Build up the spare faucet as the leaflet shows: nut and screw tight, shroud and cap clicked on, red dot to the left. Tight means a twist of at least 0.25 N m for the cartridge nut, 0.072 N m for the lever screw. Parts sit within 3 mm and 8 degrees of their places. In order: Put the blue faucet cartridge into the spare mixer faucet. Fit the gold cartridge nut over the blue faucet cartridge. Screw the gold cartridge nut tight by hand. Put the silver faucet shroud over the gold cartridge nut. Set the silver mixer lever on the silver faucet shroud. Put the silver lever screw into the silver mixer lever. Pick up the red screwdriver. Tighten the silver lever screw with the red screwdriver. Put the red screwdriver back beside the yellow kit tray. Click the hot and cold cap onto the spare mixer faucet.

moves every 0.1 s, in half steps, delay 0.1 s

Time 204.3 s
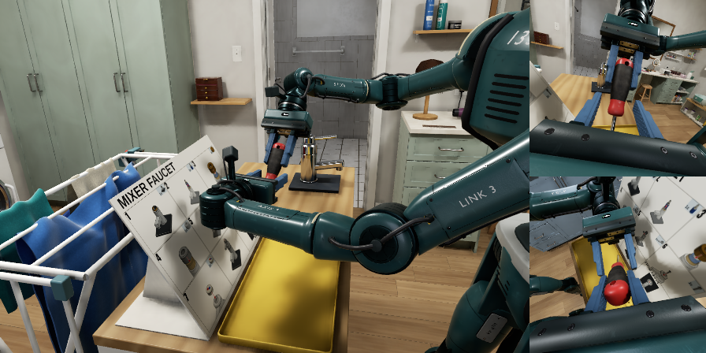C521 R505571452469576443412500548033e589542514 L505577449548506588588500452044e542566360

L500500500500500500460
L500500500500500500464
hold
hold
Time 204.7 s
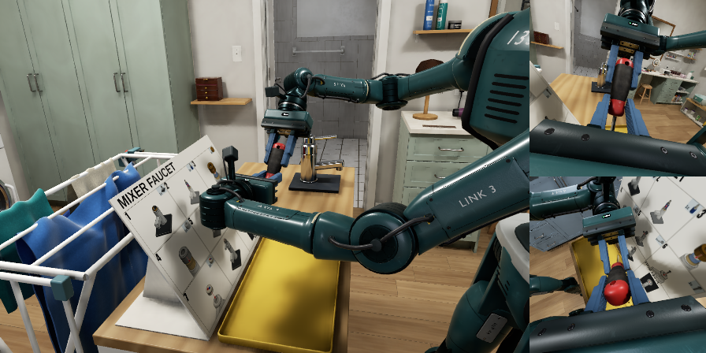C521 R506571452469576443412500547033e589542514 L505577449548506588588499452027e542566360

hold
R500500500500502500523
hold
hold
hold
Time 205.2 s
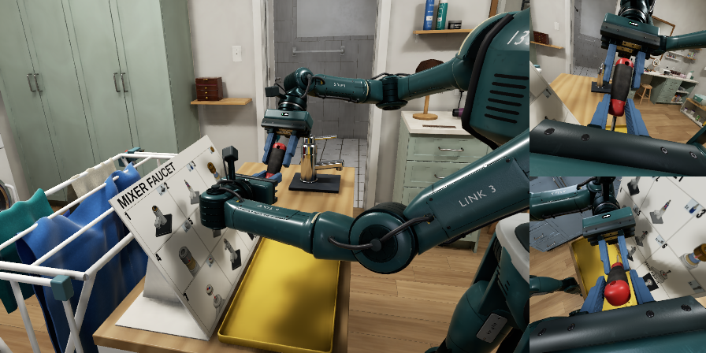C521 R506571452469576443412500548055e589542514 L505577449548506588588499452027e542566360

hold
hold
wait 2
R508480514
R516460529 L499502497499498502500
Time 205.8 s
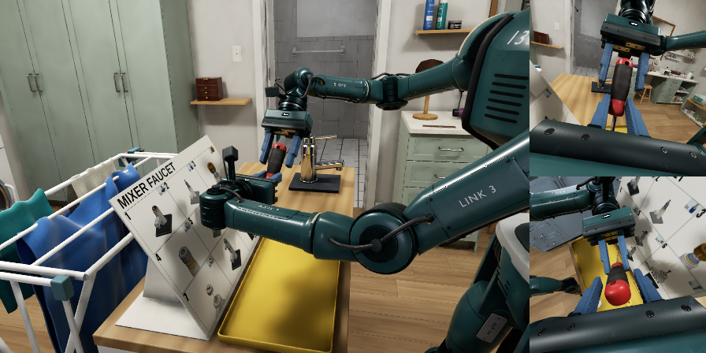C521 R507568454469576443412500548056e590541514 L505577448548506588588500452027e542566360

R521448541 L498518478485494506500
R521446541 L494540456472490510500
R519454533 L490562438458484514500
R514464524500498500500 L488580425448480517500e517530423
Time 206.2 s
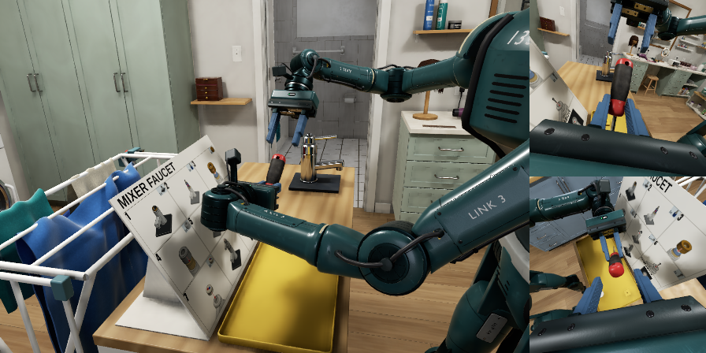C521 R511558462469576443412500548056e595536518 L504585440539527588592497460027e544572349

R508480515 L487592423445478518500
L486596429447480519500
L488594439449480518500
L489586449455482516500
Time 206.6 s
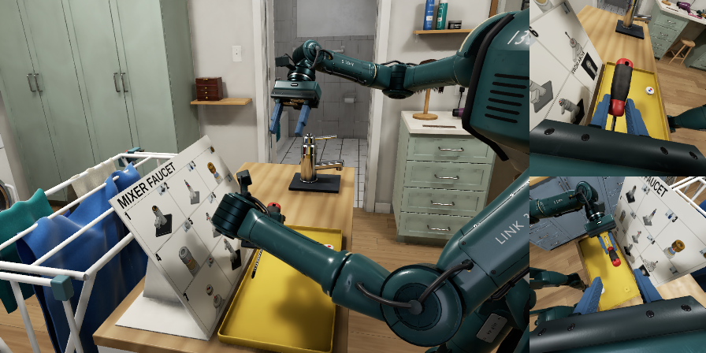C521 R512556464469576443412500548056e596535519 L501606424519566573597498477027e547575335

L494572465469488511500
L496558482486496504500
L499552490495498502500
L499542497e510510510
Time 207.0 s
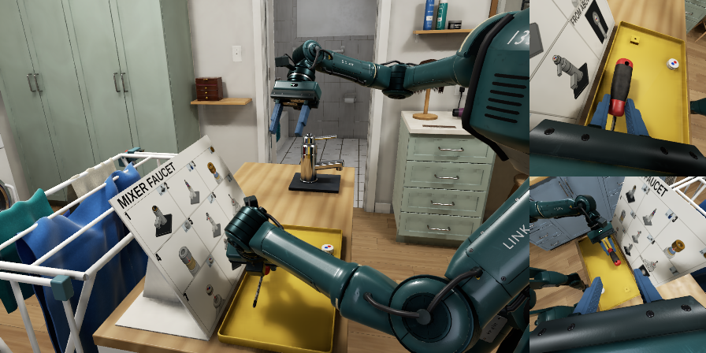C521 R512556464469576443412500548056e596535519 L500622419511577563598500482027e549576333

L500524500
L502506501
hold
hold
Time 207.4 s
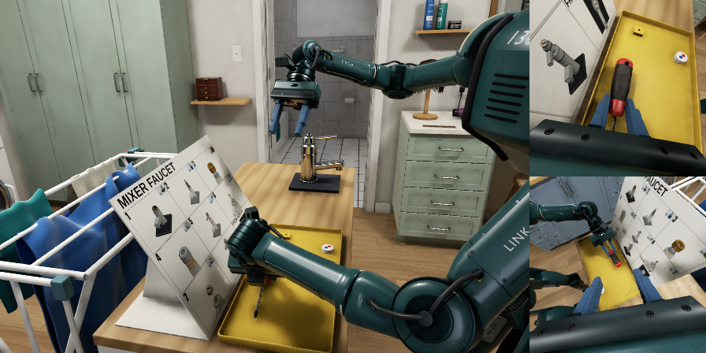C521 R512556463469576443412500548056e596535519 L500623419511577563598500482027e550577334

hold
L500502500
L500506500
L500510500
L500510500
L500500500
